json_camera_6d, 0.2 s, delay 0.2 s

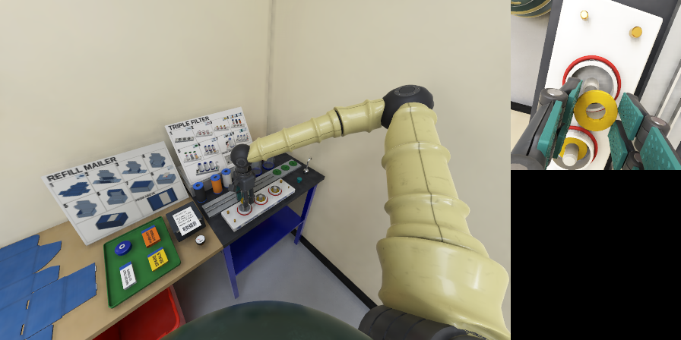R -46 128 759, 0 77 63, -61 -50 61, 39. Base. Head -16 39. Camera 1464, 0 -78 -63
{"arm": {"position": [-0.046, 0.128, 0.759], "rotation": [-0.789, 0.391, -0.475, -0.615, -0.497, 0.612], "gripper": 0.039}, "base": [0.000, 0.000, 0.000], "head": [-0.286, 0.679]}

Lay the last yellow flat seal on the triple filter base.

{"arm": {"position": [-0.050, 0.140, 0.750], "rotation": [-0.789, 0.387, -0.477, -0.614, -0.495, 0.615], "gripper": 0.036}, "base": [0.000, 0.000, 0.000], "head": [-0.286, 0.679]}
